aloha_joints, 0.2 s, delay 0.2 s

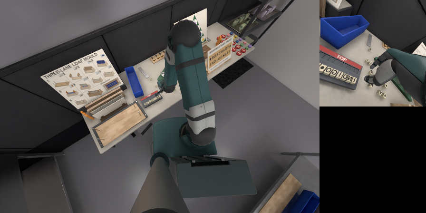R joints -17 46 132 -36 1, 471 142 100, 1 2 -100, 96 28 2, 15, tips 15 26 124, 16 68 126, 7 43 74. Torso joints 827. Base. Head -3 68. Camera -3 170 893, 37 -2 -93, -5 -100 0
[-0.297, 0.800, 2.310, -0.631, 0.022, 0.15, 0.015, 0.026, 0.124, 0.016, 0.068, 0.126, 0.007, 0.043, 0.074, 0.827, 0.000, 0.000, 0.000, -0.046, 1.187]

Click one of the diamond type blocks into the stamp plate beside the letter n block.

[-0.095, 0.848, 2.170, -0.531, -0.121, 0.15, 0.016, 0.026, 0.124, 0.016, 0.068, 0.126, 0.006, 0.044, 0.074, 0.827, 0.000, 0.000, 0.000, -0.047, 1.187]
